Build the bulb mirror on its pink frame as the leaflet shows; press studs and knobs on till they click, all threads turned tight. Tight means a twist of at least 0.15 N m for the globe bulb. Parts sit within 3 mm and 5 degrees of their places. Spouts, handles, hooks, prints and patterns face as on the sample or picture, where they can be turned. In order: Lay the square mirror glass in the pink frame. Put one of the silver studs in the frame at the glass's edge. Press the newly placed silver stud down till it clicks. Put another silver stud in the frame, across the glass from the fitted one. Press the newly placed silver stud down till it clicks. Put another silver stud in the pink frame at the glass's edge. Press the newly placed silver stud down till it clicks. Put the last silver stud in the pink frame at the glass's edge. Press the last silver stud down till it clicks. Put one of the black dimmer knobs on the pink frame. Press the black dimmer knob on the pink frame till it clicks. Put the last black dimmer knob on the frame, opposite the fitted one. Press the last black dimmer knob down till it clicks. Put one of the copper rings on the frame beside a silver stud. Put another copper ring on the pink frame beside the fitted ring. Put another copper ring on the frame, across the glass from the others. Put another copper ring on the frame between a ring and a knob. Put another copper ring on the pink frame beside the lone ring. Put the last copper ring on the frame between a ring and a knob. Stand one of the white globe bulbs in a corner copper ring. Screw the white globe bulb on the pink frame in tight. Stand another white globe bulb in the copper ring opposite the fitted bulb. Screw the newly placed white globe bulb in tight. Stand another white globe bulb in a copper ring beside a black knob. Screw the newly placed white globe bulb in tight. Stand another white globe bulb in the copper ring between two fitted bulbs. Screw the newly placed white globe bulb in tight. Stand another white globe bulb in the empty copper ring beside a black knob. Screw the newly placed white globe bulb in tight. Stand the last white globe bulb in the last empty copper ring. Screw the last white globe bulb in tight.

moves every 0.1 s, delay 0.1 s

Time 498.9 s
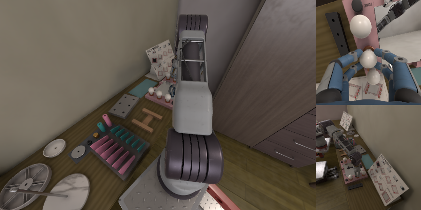C545 R540621458501600500417501444025t519480646i518521646m482520646r482480646e531522370

R500501500500556500500i501493497m501492497r501507498
R500501500500556500500i501493498m501493498r501507498
R500501500500556500500t499506498i501493498m501492498r501507498
R500501500500556501500t499509498i501490497m501489497r501511497
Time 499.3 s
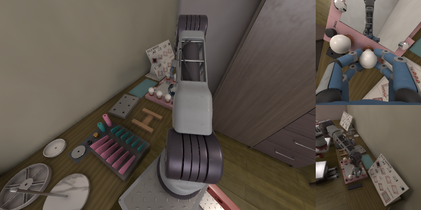C545 R540621458501600500403501525024t519479646i518520645m482519646r482480646e531522371

R500501500500556501500t499509497i501488496m501488496r501512496
R500501501500556500500i501489496m501488496r501512496
R499501501500556500500t500507498i501491497m501490497r501509497
R499500500500556500500i501492498m501491497r501508498
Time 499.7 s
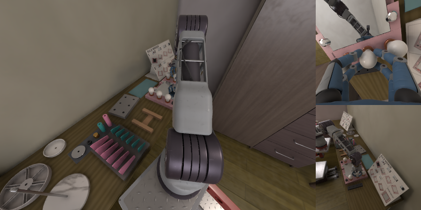C545 R540621458501600500454500589024t518480646i518519645m482519646r482480646e531523371

R500500500500556500500t500506498i501493498m501492498r501508498
R500501501500556500500i501493498m501492498r501508498
R499501501500556501500i501493498m501493498r501507498
R499501500500556500500i501494498m501493498r501507498
